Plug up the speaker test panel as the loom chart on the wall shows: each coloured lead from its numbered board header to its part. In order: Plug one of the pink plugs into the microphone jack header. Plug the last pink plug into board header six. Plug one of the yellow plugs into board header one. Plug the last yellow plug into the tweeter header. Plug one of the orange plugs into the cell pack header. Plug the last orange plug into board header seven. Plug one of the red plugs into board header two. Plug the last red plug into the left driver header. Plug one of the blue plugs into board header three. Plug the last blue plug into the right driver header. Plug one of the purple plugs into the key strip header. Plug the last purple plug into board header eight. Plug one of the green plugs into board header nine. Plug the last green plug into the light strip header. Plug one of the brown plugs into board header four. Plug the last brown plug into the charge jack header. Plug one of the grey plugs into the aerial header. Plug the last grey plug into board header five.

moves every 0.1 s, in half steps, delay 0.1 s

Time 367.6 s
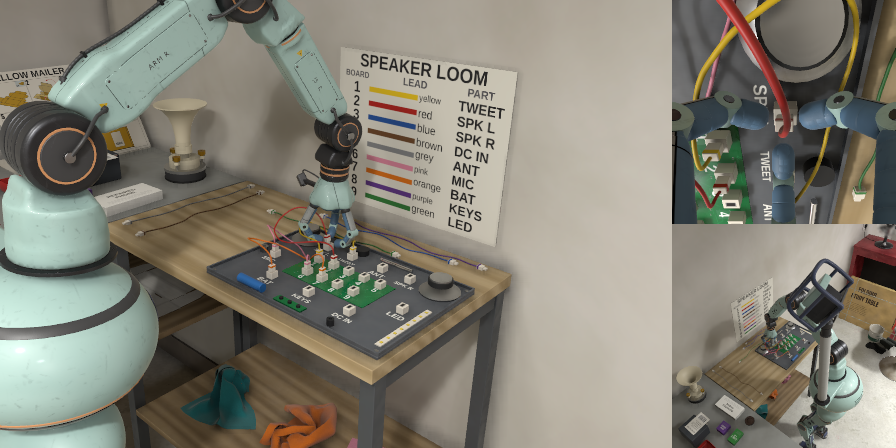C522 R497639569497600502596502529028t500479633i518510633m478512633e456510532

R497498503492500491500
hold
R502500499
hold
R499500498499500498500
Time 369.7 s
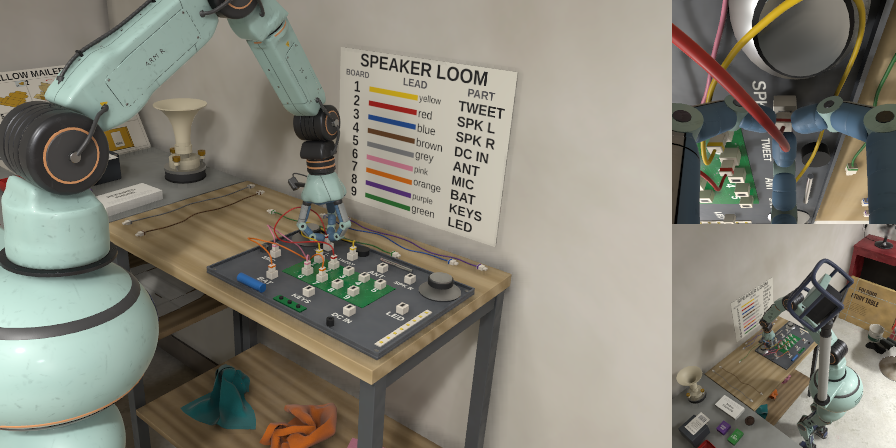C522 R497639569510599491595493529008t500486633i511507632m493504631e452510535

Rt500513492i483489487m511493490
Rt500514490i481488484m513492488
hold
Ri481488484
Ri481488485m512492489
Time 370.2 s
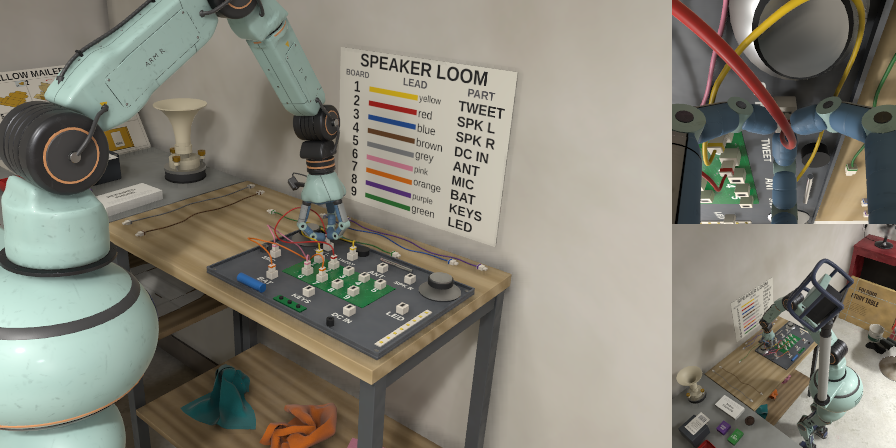C522 R497639569510599491595493529007t500487633i511507633m494504630e452510535

hold
R502502499501500502500
R502502496508500509500t500513491i482489486m512493490
R503502495514500517500
R506502495517500520500i483489486m511493490
R506502495518500521500t500512492i483489487m511493491
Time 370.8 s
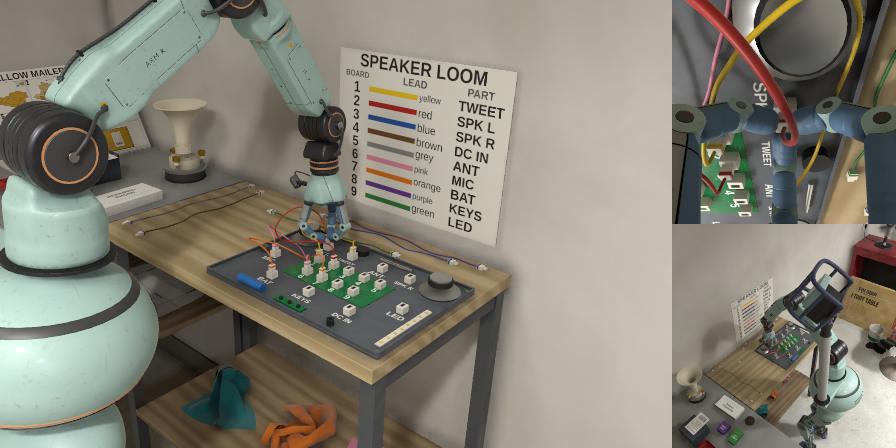C522 R497639569502600498596499529007t500487633i511507633m494504630e455510532

R506504495517500517500m510493491
R505504496515500514500i484490487
R503504497i484490488m510494492
R503504497503500503500t500511492
R502504499i485490488m509494492
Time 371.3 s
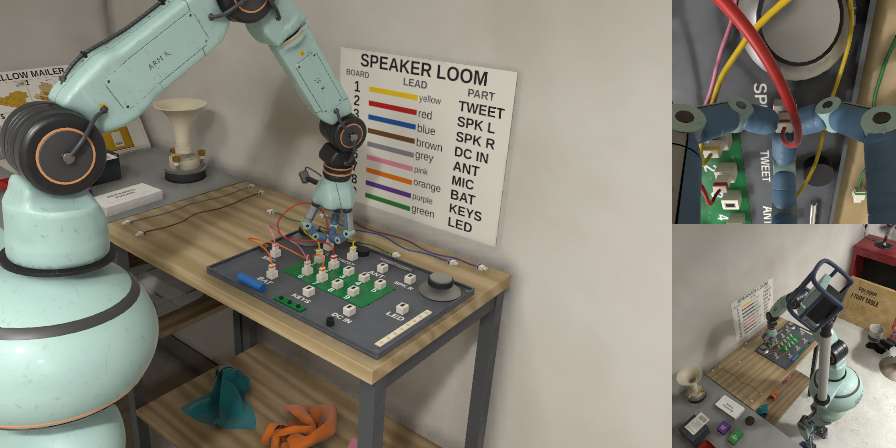C522 R497639569490599509595507529007t500487633i511507633m494504630e459511529

Rt500511493
hold
R502502499
R500500500
hold
R501500502
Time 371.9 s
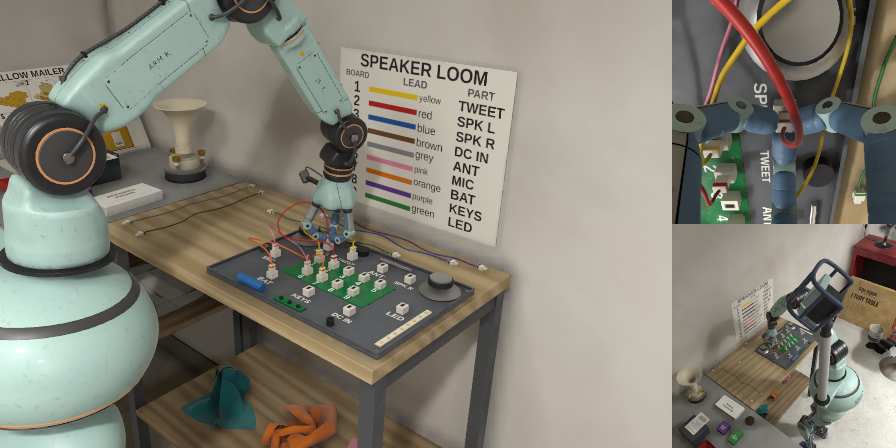C522 R497639569490599509595507529006t500487633i511507633m494504630e459511529

R501502502
R500504500i485491489m509495493
hold
hold
R500502500t500512492i484489487m510493491
R501500502t500513491i483489486m511493490
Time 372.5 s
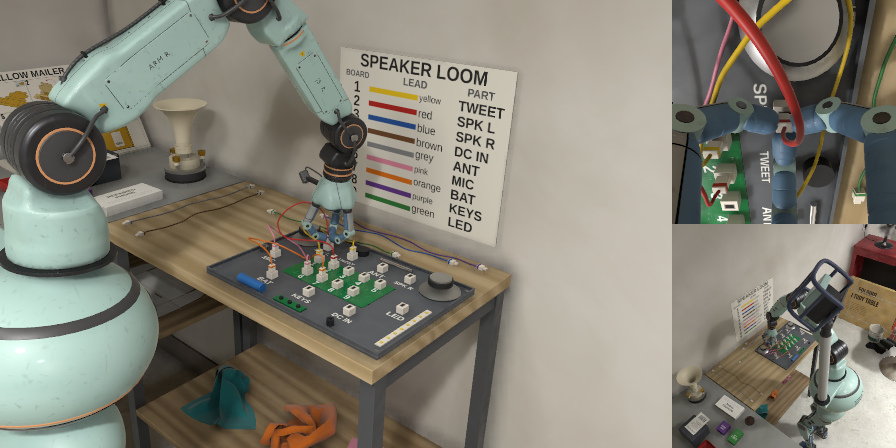C522 R497639569490599509595507529006t500487633i511508633m494504630e459511529

hold
Ri482489485m512493490
R500504500
R500506500
R500508500
R500508500
R500508500
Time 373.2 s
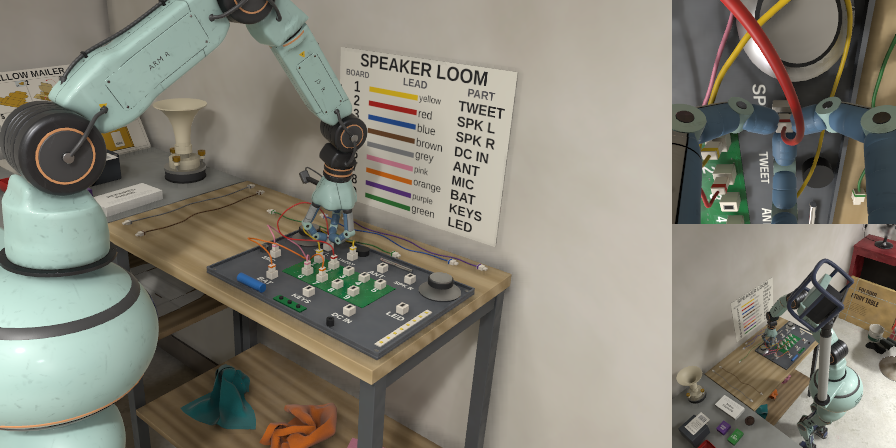C522 R497639569490599510595507529006t500487633i511508633m494504630e459511529

hold
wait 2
R500508500
R502512499
R502512499
R502514499
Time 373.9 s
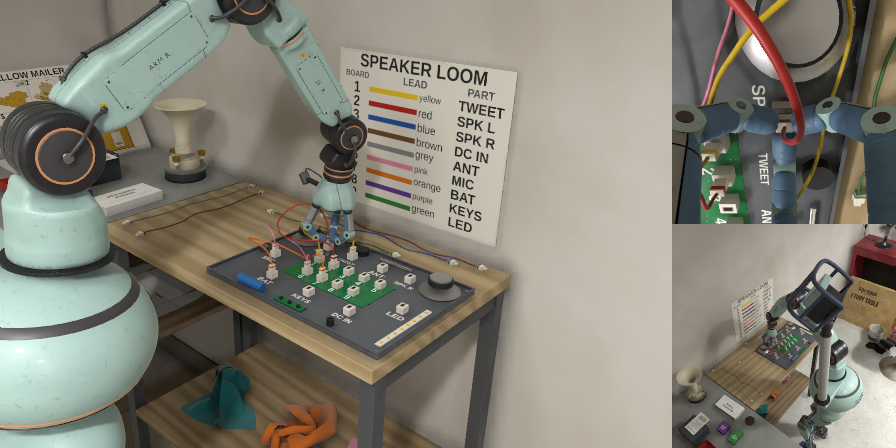C522 R497639569490599510595507529006t500487633i511508633m494504630e459512529

R502514499
R502514499
hold
R502514499
hold
hold
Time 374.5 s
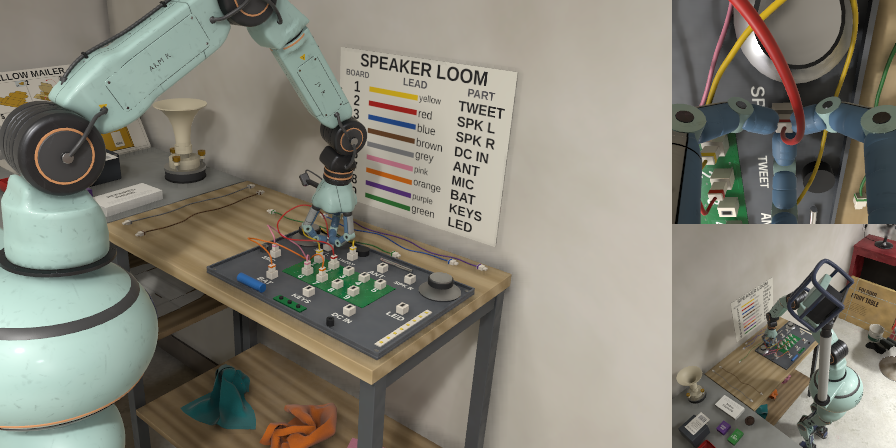C522 R497640569490599510595507529007t500487633i511507633m494504630e459512529

R502514499
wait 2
R502508496t500512492i484490487m510494492
R505502493500500500500t500504496i493495493m501499497
Rt500496499i503501498m492504501
R505500496t500493500i506503499m488506502
R503496497t500492501i507504500m488507504
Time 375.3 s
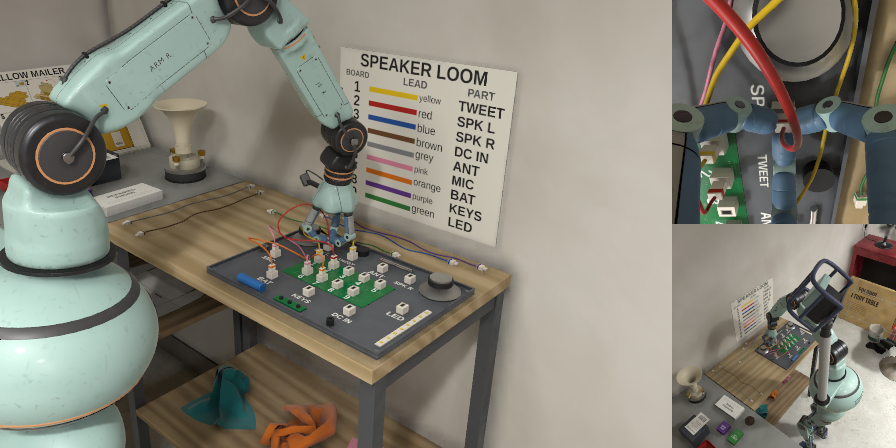C522 R498641569490599510595507529011t500485632i513508632m491505629e460512529

R500492497m493504503
R499484498t500499500i502501501m496503502
R500476500500498500500
R500464500500490500500m499500500
R500458500497480500500m501499500
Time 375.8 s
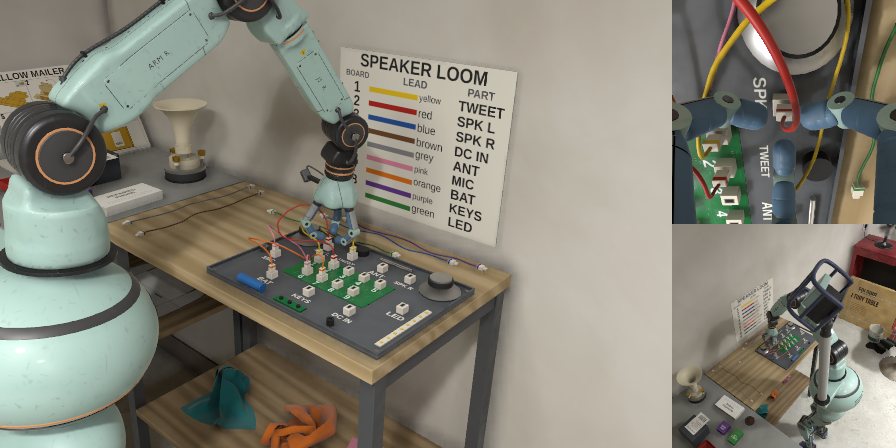C522 R498636568490599510595506531026t500479633i518511633m481511633e458509527

R501454504496464498500
R501454510496448498500
R500456518497440497500
R501458526497436497500
R500462534496432495500
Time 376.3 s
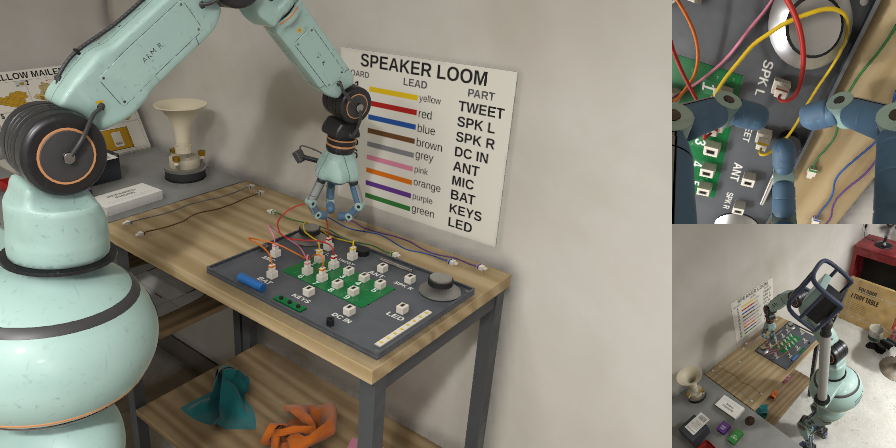C522 R498623571490599503573505568025t500479633i518511633m482510633e453505528

R503470543496432495500
R504478547497434497500
R502484548499434496500
R502488551500434494500
R501494552500436494500
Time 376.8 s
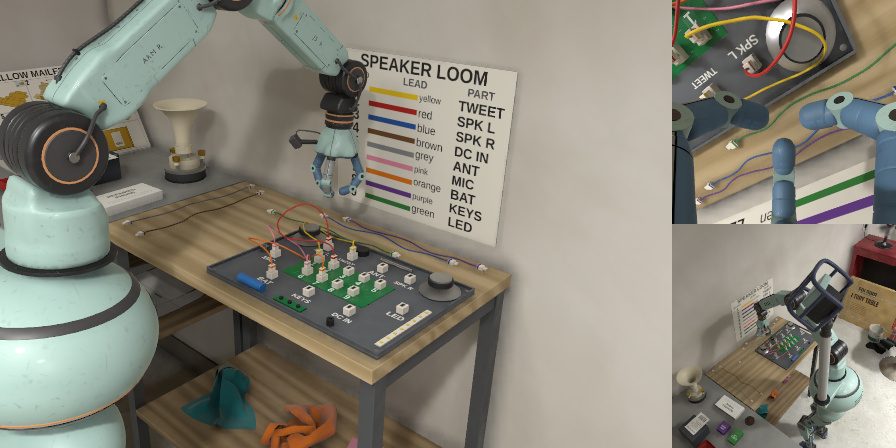C522 R499616583495600496517505598025t500479633i518511633m482510633e451508534

R502498554500434494500
R505500554502432496500
R502504551502434496500
R502508551503432495500
R502514548505434496500
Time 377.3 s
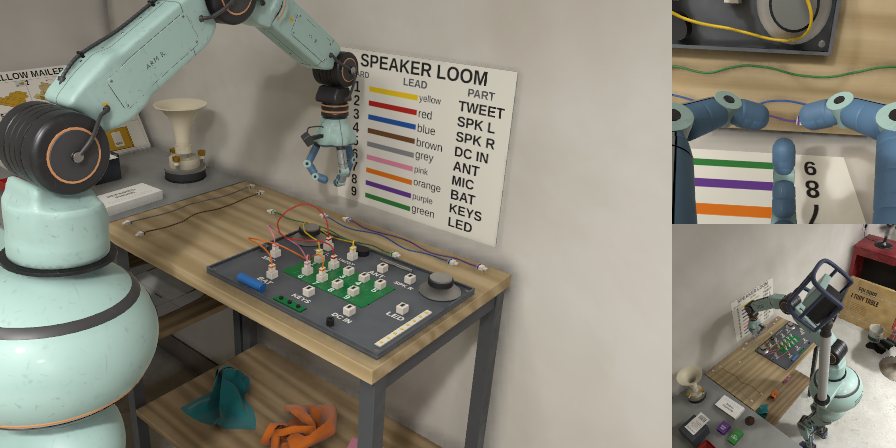C522 R500616597502600495455505589025t500479633i518511633m482510633e449515542

R502520548503432497500
R503528543505434496500
R502536536506436498500
R502540527506440498500
R501542520504446499500
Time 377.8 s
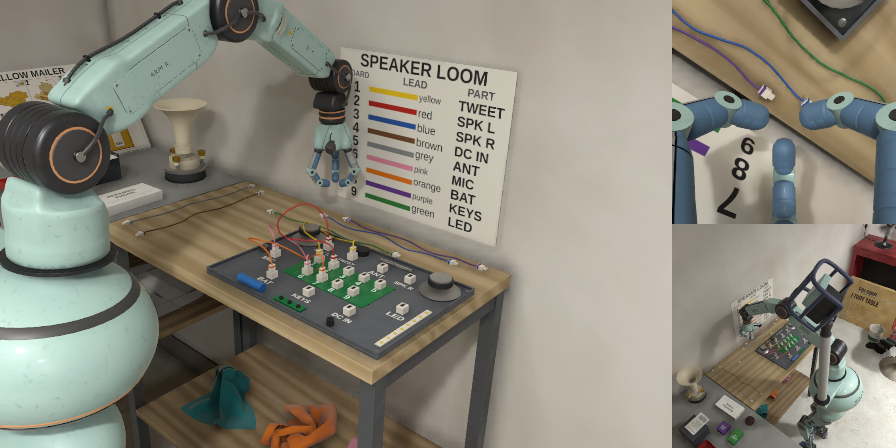C522 R500624609505600502411504546025t500479633i518511633m482510633e450523547

R501540513503462500500
R501536507502478499500
R501522504502492499500
hold
hold
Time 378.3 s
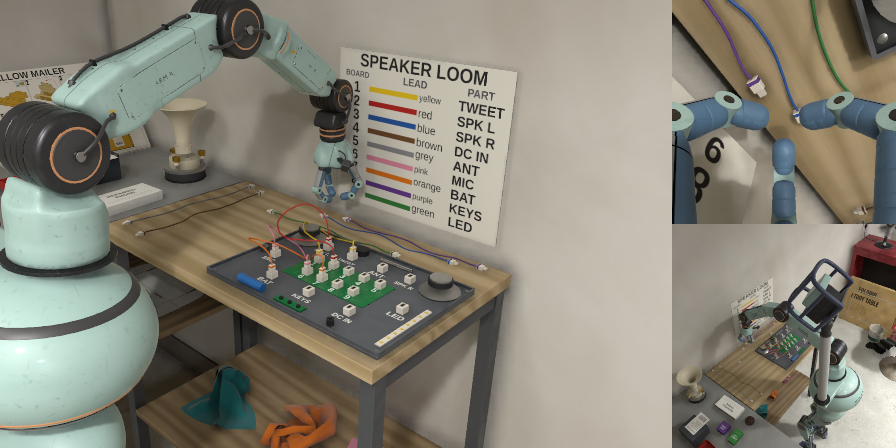C522 R501632612505600505403504522025t500479633i518511633m482510633e452528548

hold
R502512499t500490500i508505500m492505500
R503524497
R502526499
R498518501
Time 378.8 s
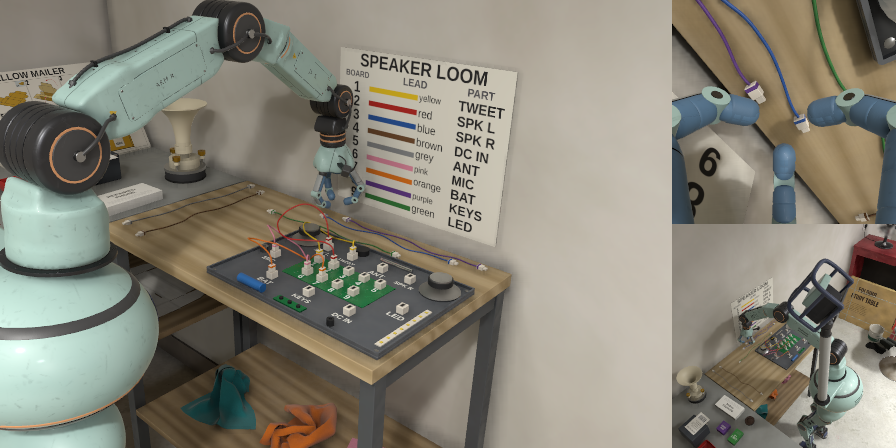C522 R501636612505600505403504523042t500470633i525515633m475514633e452530549

R497510500
hold
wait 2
Rm505497502
hold
Rm505497502
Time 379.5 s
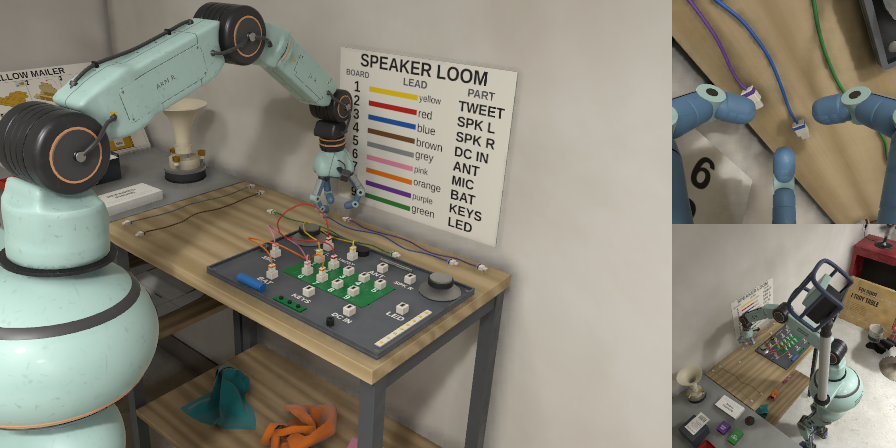C522 R501637612505600505403504523043t500469633i526515633m476514634e452531549

Rm504498503
Rm502499503
Rm500500503
Rm498501503
Rm497502503
Rm497502503
Rm497502503
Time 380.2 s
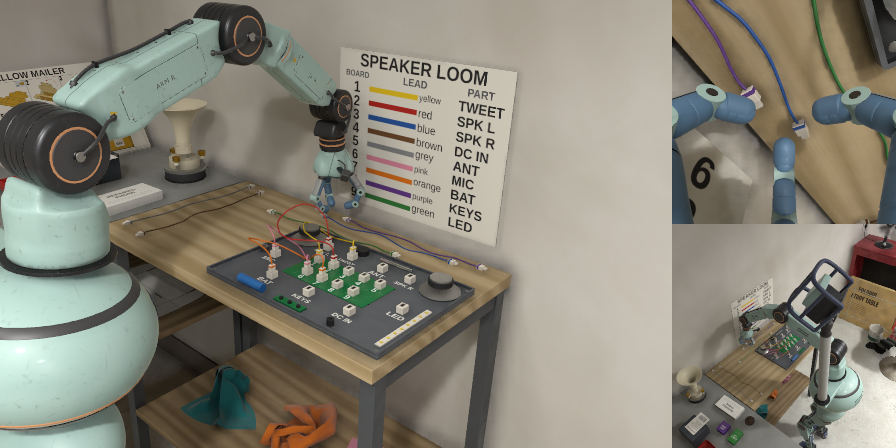C522 R501637612505600505403504523042t500469633i526515633m477514641e452531549

Rm497502503
Rm497502503
R500504503m496502503
R498516507m496502503
R495528510500498500500
R497528508
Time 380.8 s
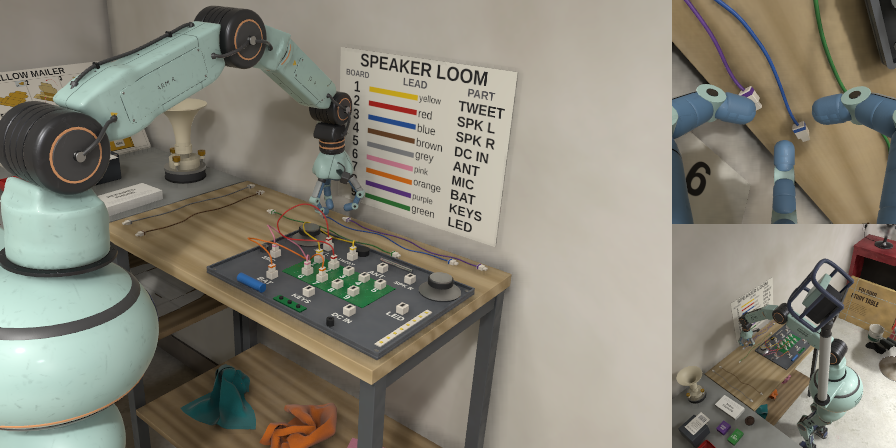C522 R500640613505600505403504522047t500470633i526515633m471517646e452534550

R500522503
R500510500
R497502497
R492502491m500499500
R487502485
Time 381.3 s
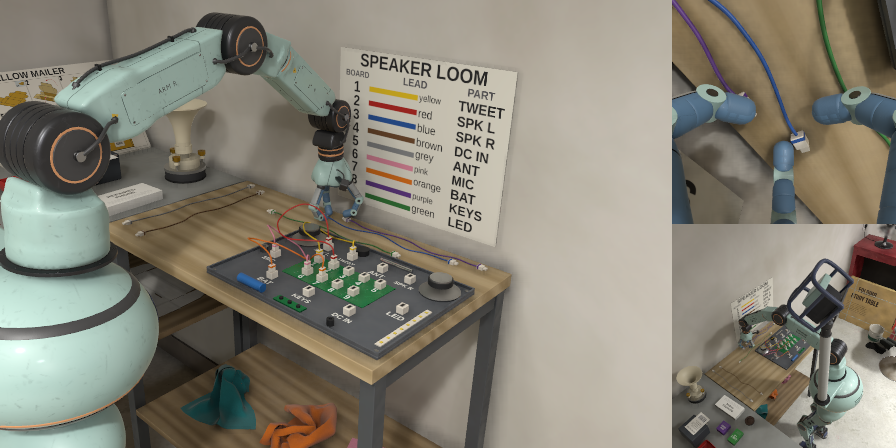C522 R499643613505600505402504522047t500470633i526515633m470516647e452534551

R483502483m502500500
R483500483m503501500
R490496488m504503500
R496492495m503503500
R500478500m500501500
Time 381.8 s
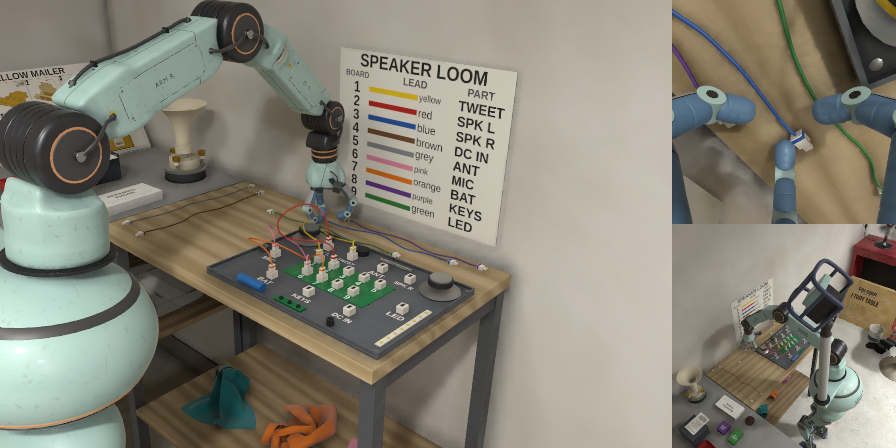C522 R496642609505600505402504522046t500469633i526515633m473518647e451529549

R501468502m498499500
R500476500
hold
hold
hold
R497498505501482502500t500509500i495497500m501499486
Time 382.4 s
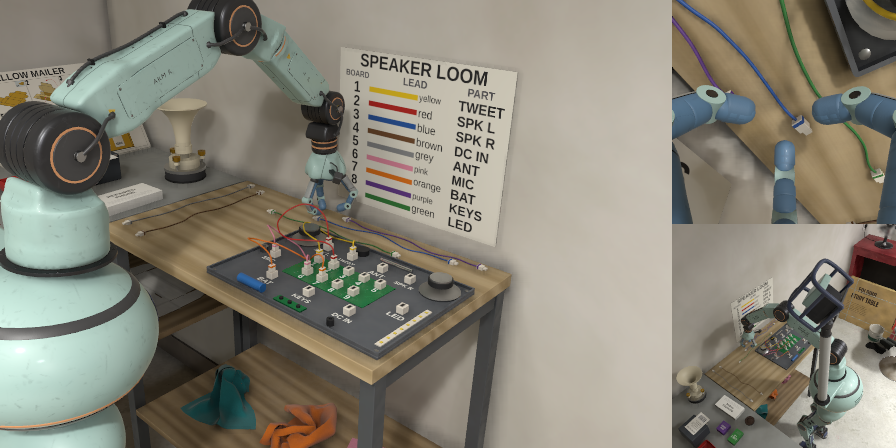C522 R496638609505600505402504522047t500469633i526515633m471517647e450527548

R492496509501464504500
R491500511501452504500m501499489
R491506511500448506500t500504500i495497500m506496497
R489508512500446506500t500502500m506496499
R489510512500446506500
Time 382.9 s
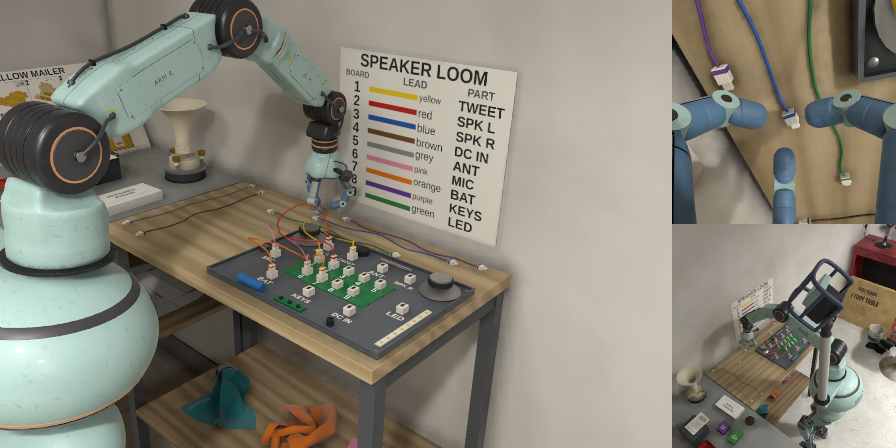C522 R494638612498600506401500484032t500479633i520512633m476514633e451530550

R489508512500454506500m505497500
R491508511500464506500t500501498i496497497m504497497
R497504505500480503500t500499500i500499500m503498500
Rt500499500
Rm500500501
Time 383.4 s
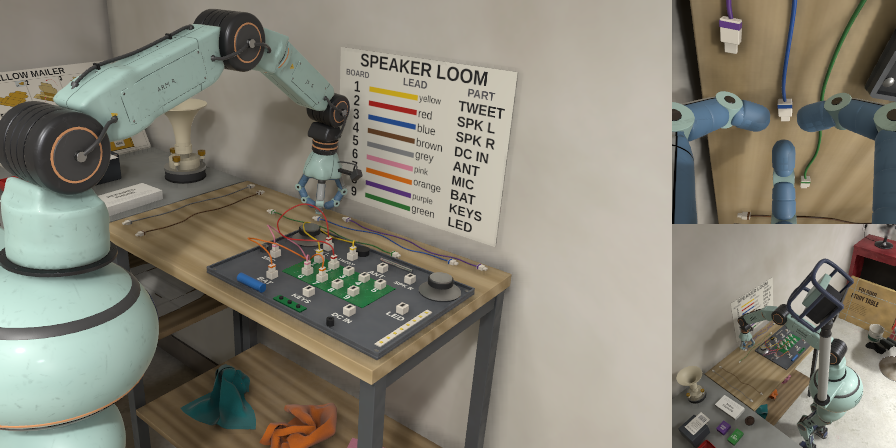C522 R492640614493600504412496453024t500480632i517509632m482510632e452534551

Ri501501500
R500502500
R499512498
R500522497499498498500
R500526497
R500524500
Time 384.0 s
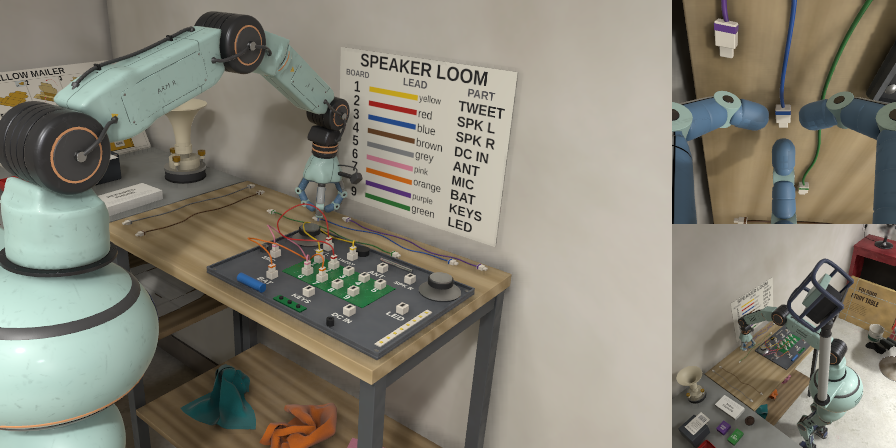C522 R492643614493600504412496452025t500479632i518510632m482510633e452536552

R500518500
R500508500
R500504500
R500502500
hold
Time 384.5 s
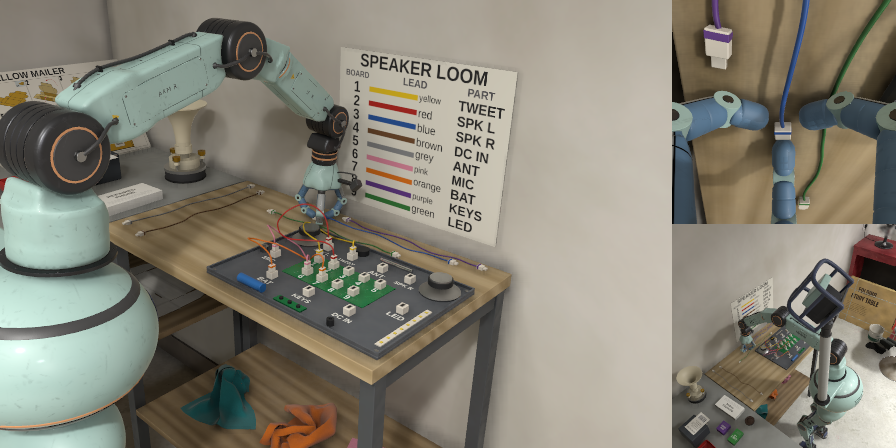C522 R492646614493600504412496452025t500479632i518510632m483510632e452538552

Rm500501501
R500502500
R500504500
hold
Rm499501502
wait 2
Rt500505500i496498500m503498501
hold
Ri496498500m504498501
Rt500504500i496498500m504498501
Ri496498500m503498501
Rt500504500i496497500m503498501
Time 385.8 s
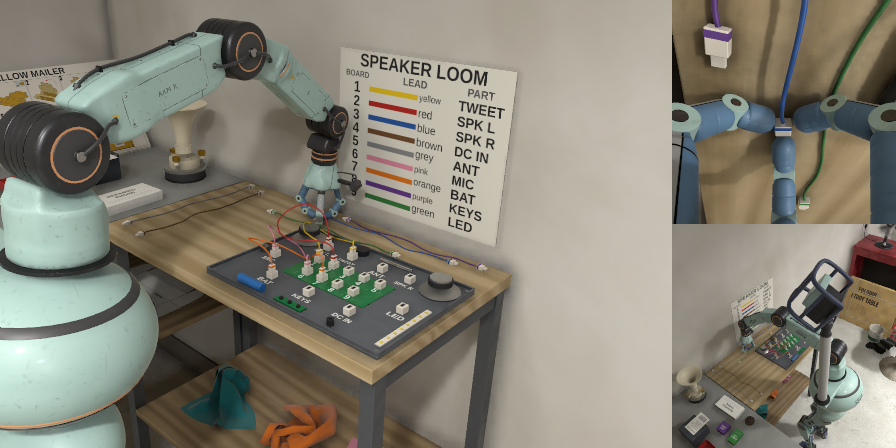C522 R491646614493600504412496452015t500485632i513508633m486508632e452538552

R502504499t500498500i496497500m504498501
Ri500500499
Ri501500499m504497500
Rt500502499i496498498m502499499
Rt500507496i491495494m505497496
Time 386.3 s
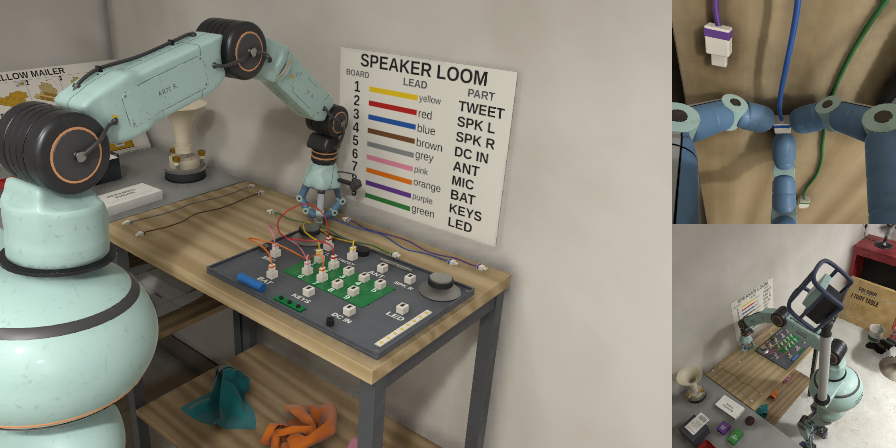C522 R492646614493600504412496452013t500483633i512507633m489506632e452538552

Rt500511494i486492491m510495493
Rt500511494i486492490m511494492
Ri486491489
Rt500509494
hold
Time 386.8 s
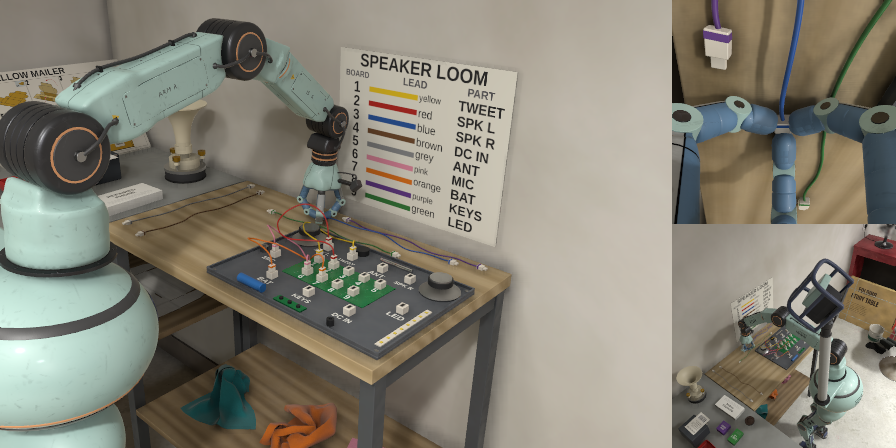C522 R492646614493600504412496452009t500486632i510507633m490506630e452538552

hold
R500486500
R502466499
R505446496502508499500
R505434493500522500500
R508432491500540500500
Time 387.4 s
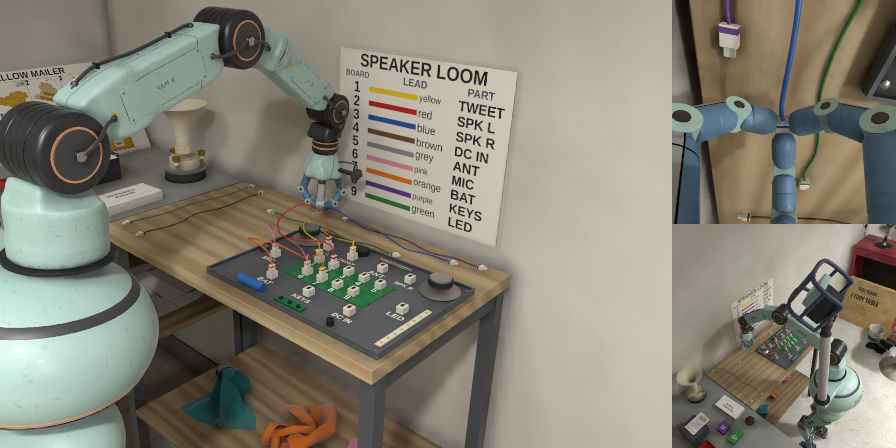C522 R492635613494600505409497459009t500486632i510507633m490506630e451530550

R511438488500556500500
R512442487497564500500
R512444487497566500500
R514444485497570500500
R515444484498570501500
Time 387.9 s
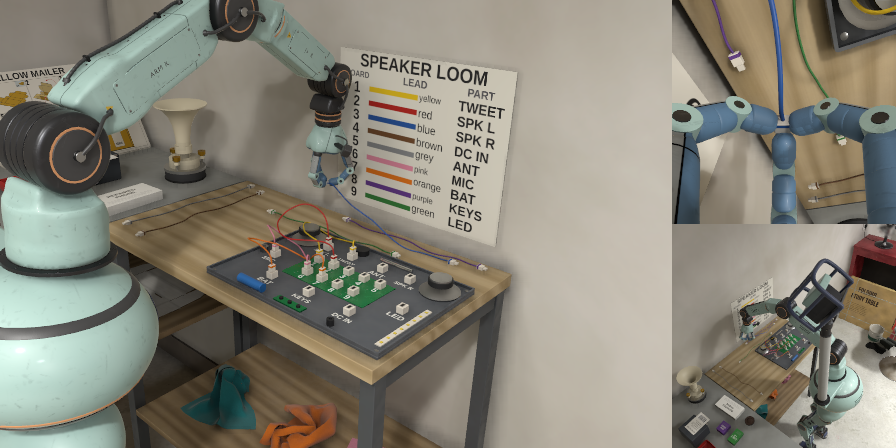C522 R496619609498600506402497517009t500486632i510506633m490506630e449518544

R516444481498570501500i486491487m510495493
R516446481497568500500
R518446481497568500500
R518448481498570501500
R521448479498570501500
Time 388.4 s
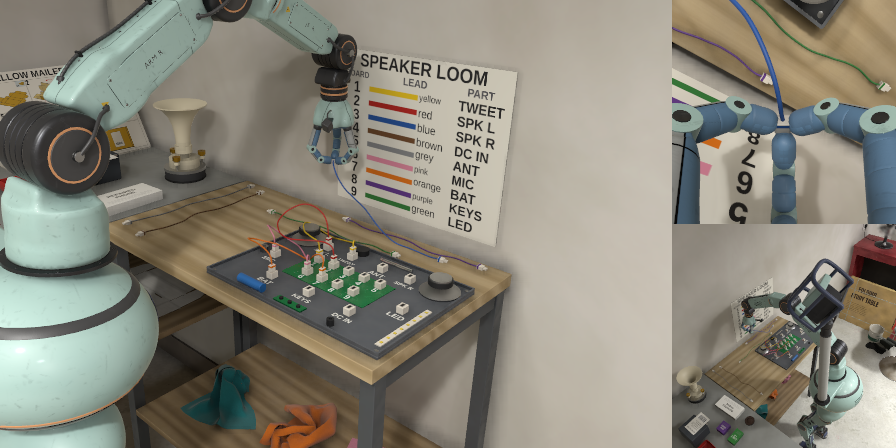C522 R500604604501600505433497574009t500486632i510507632m490506630e448511539

R523450478497568500500
R523452475498570501500
R522452476498568501500
R525454473498568501500m510496494
R526456472498568501500
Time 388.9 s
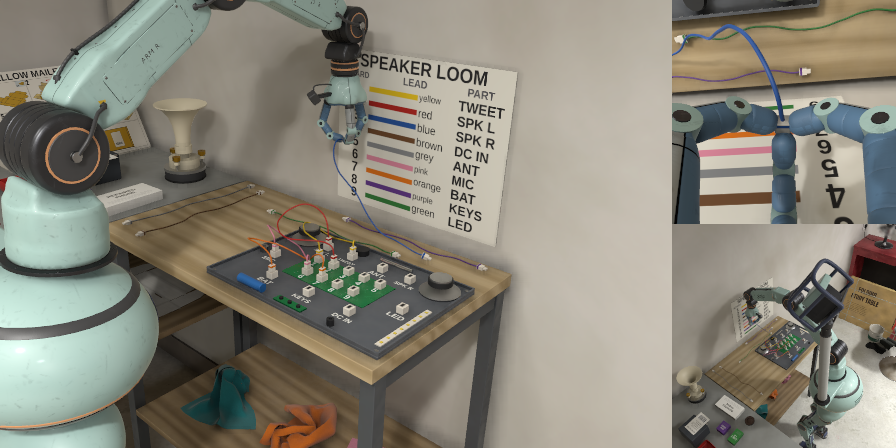C522 R507591597503600502492499600009t500486632i510507632m490506630e448506535

R528458471498568501500
R528458468498570501500
R529460467500570503500
R529464467500568503500
R532466467500568500500
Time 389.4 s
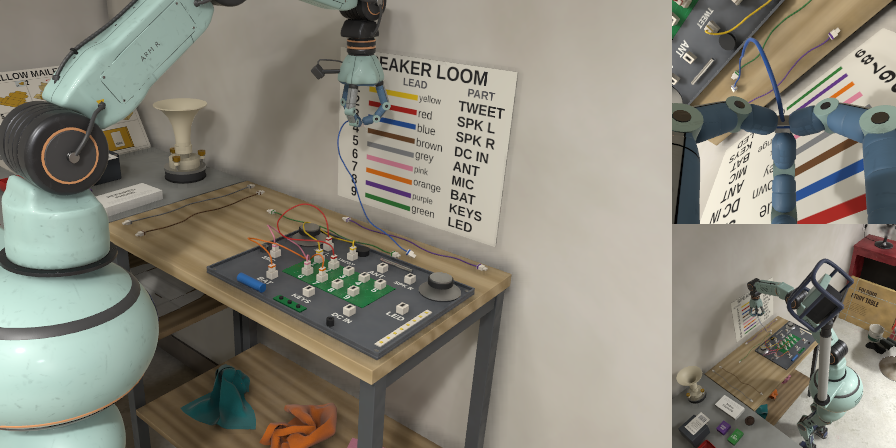C522 R515580589501600500555500584009t500486632i510507633m490506631e451505530

R534464466500568500500
R532464464501568502500
R532460464501568502500
R535450461500556503500i485490486m510496494
R537440457500542503500
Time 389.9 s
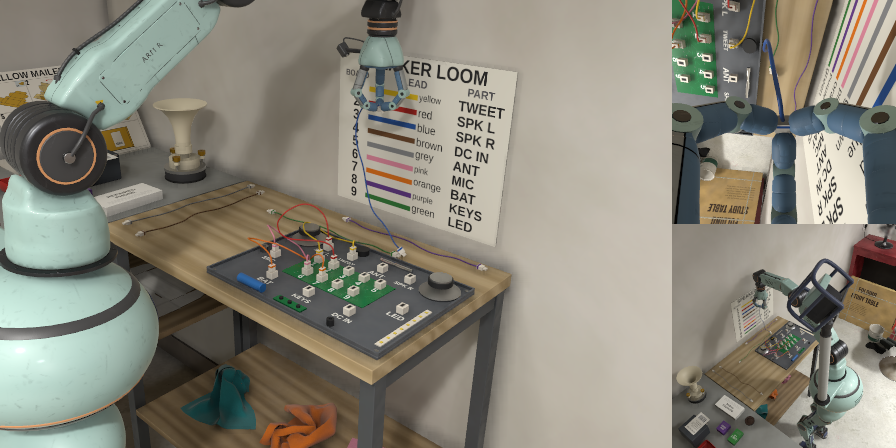C522 R524568579500600500593500536009t500486632i510507633m490506631e456506526

R531436465500526500500
R519440479
R509454489
R498470501
R473484524
